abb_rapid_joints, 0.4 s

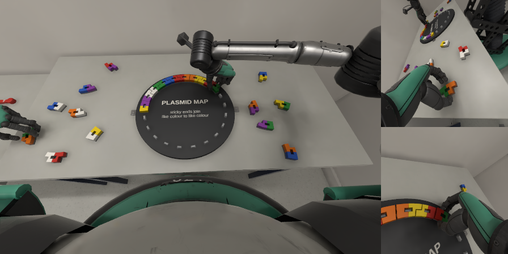R joints 86 31 -95 105 50 -105 126, 486 -117 36, 0 1 -100, 60 -80 -1, 24, tips 15 26 124, 24 65 126, 6 66 125, -10 42 56, -22 42 51. L joints 104 104 -114 84 128 -77 -101, 306 536 26, 1 0 -100, -31 95 0, 42, tips 15 -19 124, 23 -76 126, 6 -77 125, -10 -40 66, -21 -39 59. Torso joints 270. Base. Head -2 58. Camera 108 -3 443, 44 -2 -90, -4 -100 0
T_ROB_R: MoveAbsJ [85.7,31.5,-95.3,104.9,49.9,-104.6,126.2], vmax, fine, tool0;
T_ROB_R: g_MoveTo 24.4;
T_ROB_R: Set_thumb [15.0,26.2,124.1];
T_ROB_R: Set_index [23.9,65.3,125.6];
T_ROB_R: Set_middle [6.4,65.9,125.1];
T_ROB_R: Set_ring [-9.8,42.2,56.0];
T_ROB_R: Set_little [-21.9,42.1,50.7];
T_ROB_L: MoveAbsJ [103.8,103.5,-114.0,84.5,127.8,-77.3,-100.6], vmax, fine, tool0;
T_ROB_L: g_MoveTo 42.1;
T_ROB_L: Set_thumb [15.1,-19.2,124.3];
T_ROB_L: Set_index [23.4,-75.8,125.6];
T_ROB_L: Set_middle [6.1,-76.6,125.4];
T_ROB_L: Set_ring [-10.0,-40.0,66.1];
T_ROB_L: Set_little [-21.0,-39.1,59.3];
Set_torso [270.1];
Set_base [0.0,0.0,0.0];
Set_head [-2.5,58.3];

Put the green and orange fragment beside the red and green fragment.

T_ROB_R: MoveAbsJ [84.7,31.0,-95.9,104.1,48.8,-103.7,126.6], vmax, fine, tool0;
T_ROB_R: g_MoveTo 9.8;
T_ROB_R: Set_thumb [17.7,48.3,116.6];
T_ROB_R: Set_index [22.1,52.5,121.8];
T_ROB_R: Set_middle [6.2,55.3,121.2];
T_ROB_R: Set_ring [-9.9,42.4,55.9];
T_ROB_R: Set_little [-21.2,41.4,51.3];
T_ROB_L: MoveAbsJ [103.4,103.2,-115.0,84.1,128.4,-76.3,-101.5], vmax, fine, tool0;
T_ROB_L: g_MoveTo 42.8;
T_ROB_L: Set_thumb [15.2,-18.0,124.5];
T_ROB_L: Set_index [23.4,-75.4,125.6];
T_ROB_L: Set_middle [6.1,-75.4,125.5];
T_ROB_L: Set_ring [-10.0,-40.1,66.7];
T_ROB_L: Set_little [-21.5,-39.2,60.0];
Set_base [-0.1,-0.1,0.0];
